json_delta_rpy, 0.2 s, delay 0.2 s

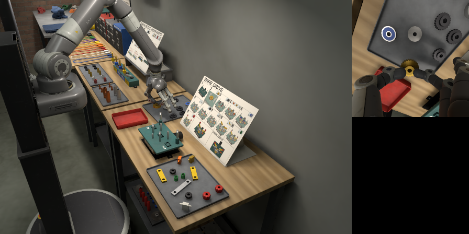R 572 91 76, 1 -1 -100, 51 -86 2, 15, tips 0 -22 158, 30 108 170, 0 16 161, -30 108 170. Base. Camera -6 -1231 863, 40 75 -52, 89 -47 1

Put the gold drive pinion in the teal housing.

{"arm": {"position": {"x": -20.8, "y": -38.1, "z": 31.3}, "rotation": {"roll": 0.0, "pitch": 0.0, "yaw": -14.6}, "grip": 0.00, "thumb": {"thumb_x": 0.0, "thumb_y": 1.1, "thumb_z": -0.7}, "index": {"index_x": 0.0, "index_y": -2.7, "index_z": 1.0}, "middle": {"middle_x": 0.0, "middle_y": -3.2, "middle_z": -1.8}, "ring": {"ring_x": 0.0, "ring_y": -2.2, "ring_z": 1.0}}}
